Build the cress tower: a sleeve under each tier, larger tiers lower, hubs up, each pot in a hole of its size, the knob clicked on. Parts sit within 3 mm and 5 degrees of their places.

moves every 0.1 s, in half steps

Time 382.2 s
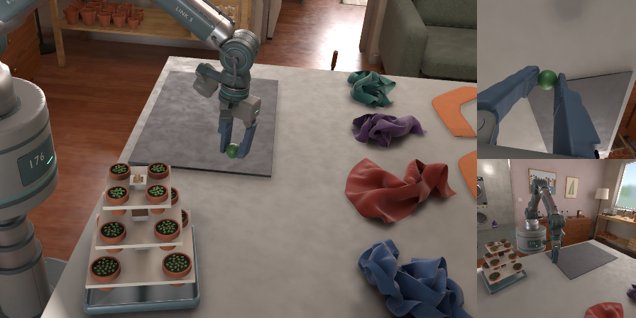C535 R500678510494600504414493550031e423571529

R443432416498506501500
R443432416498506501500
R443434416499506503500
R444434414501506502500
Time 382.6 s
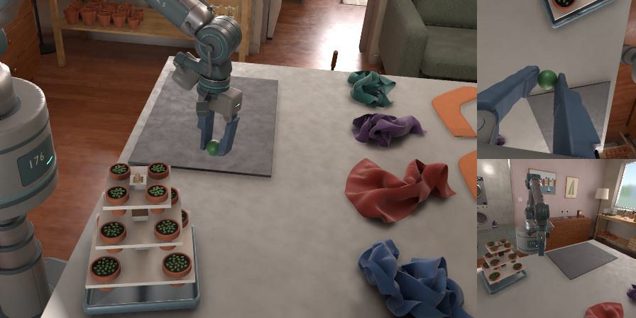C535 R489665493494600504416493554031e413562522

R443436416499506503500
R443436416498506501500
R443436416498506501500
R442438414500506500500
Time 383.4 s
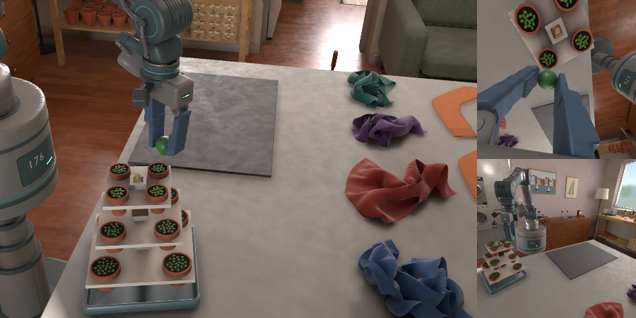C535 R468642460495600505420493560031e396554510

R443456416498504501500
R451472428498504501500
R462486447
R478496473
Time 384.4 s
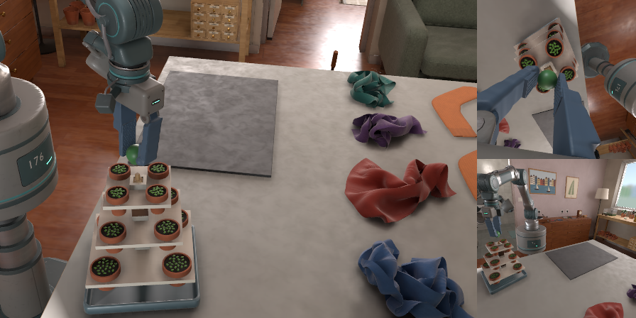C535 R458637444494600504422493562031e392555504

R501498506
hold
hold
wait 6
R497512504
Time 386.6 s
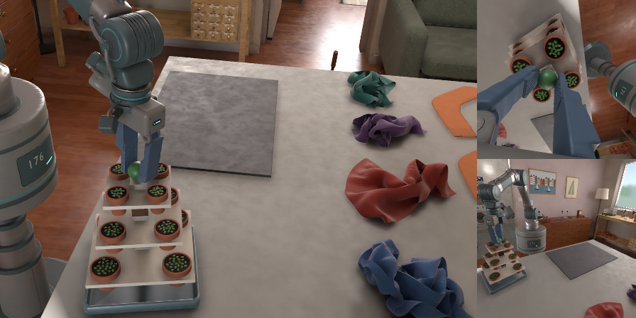C535 R458646444494600504422493562031e393556503

R498510501
R499512503
R499518503
R499522503
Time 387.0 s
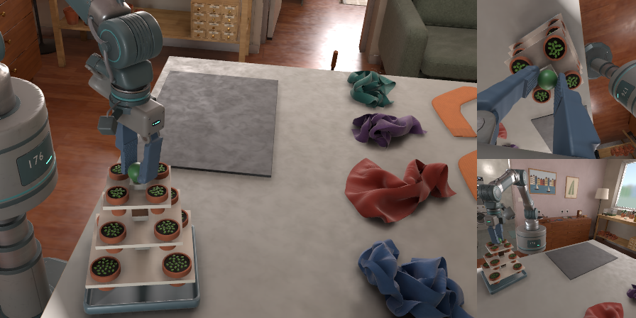C535 R458647444495600504422494562031e394556503

hold
hold
R498510501
R498500501
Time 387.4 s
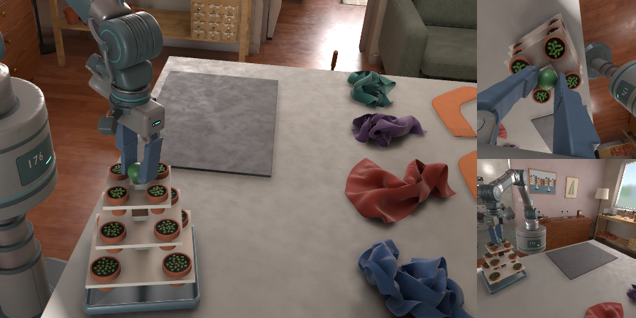C535 R458647445495600504422494562031e394557503

R498496501
R498494501
R498492501
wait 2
R500496500
R500498500500500500518
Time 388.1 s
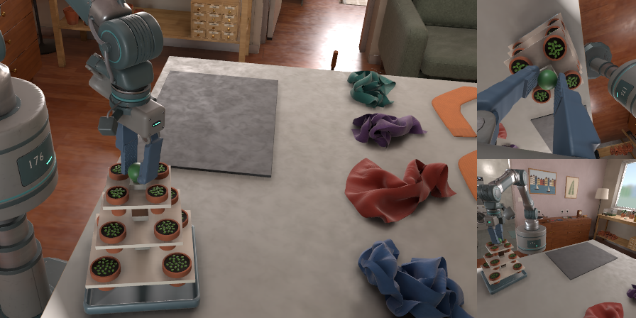C535 R458647445495600504422493562031e393556503

hold
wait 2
R500498500
hold
hold
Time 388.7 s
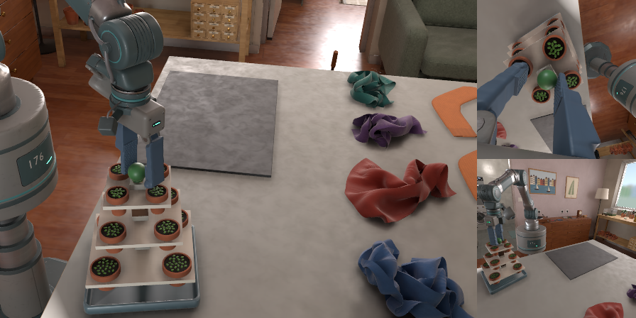C535 R457647445494600504422493562049e394556503

R499488503
R497476504
R495454504
R493434508
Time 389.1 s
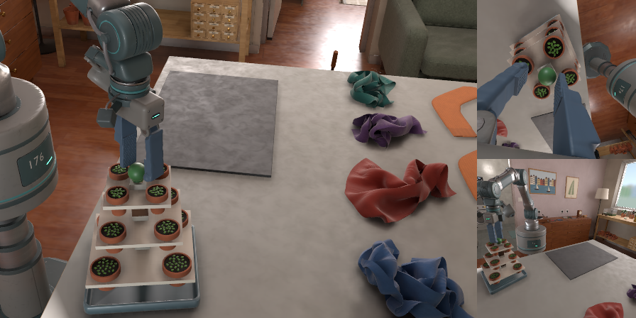C535 R457644445494600504422493562049e392555504

R482424517
R468424530
R453430542
R445436548
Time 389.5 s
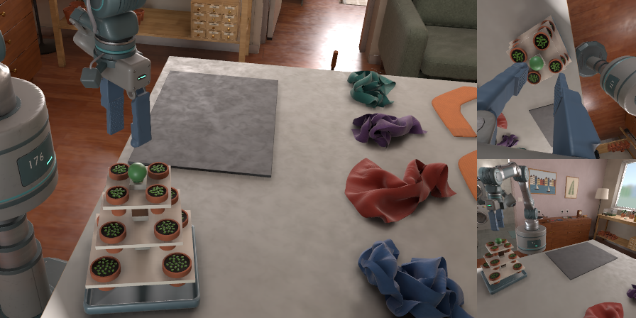C535 R450628451495600504422494562049e386549510

R451452545
R461468536
R479486521
hold
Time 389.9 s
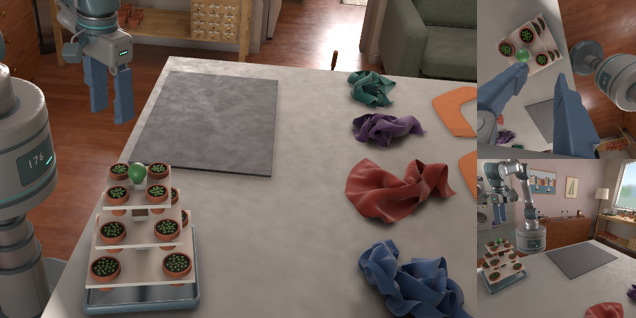C535 R444622456495600504422494562049e378543517

hold
hold
R497496504
hold
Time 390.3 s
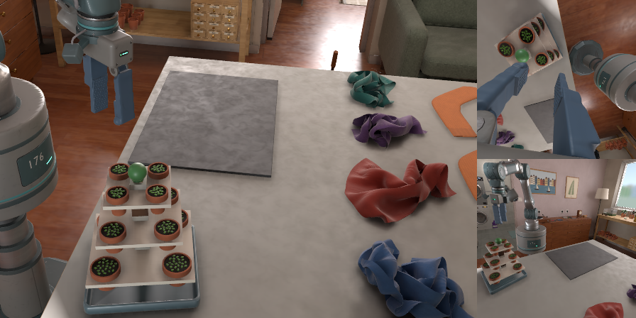C535 R444622456494600504422493562049e378543516

hold
R499496503
hold
hold
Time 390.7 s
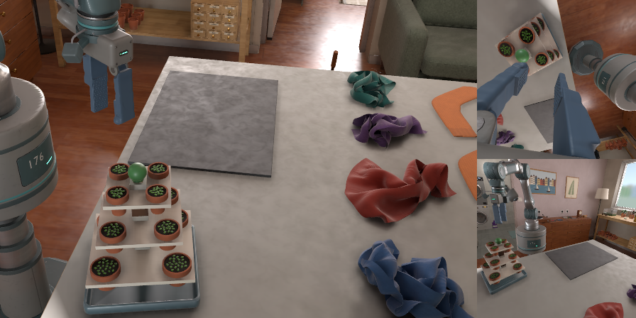C535 R444622456494600504422493562049e378543516

hold
hold
hold
hold
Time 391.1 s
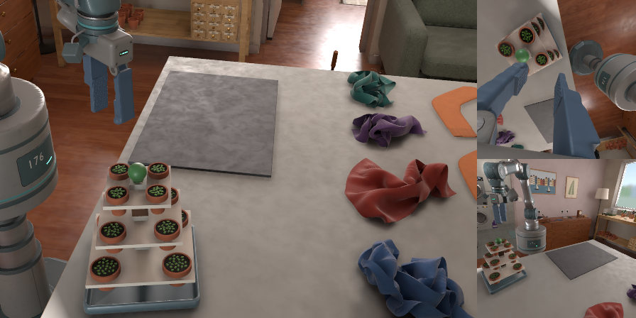C535 R444622456494600504422493562049e378543516

done
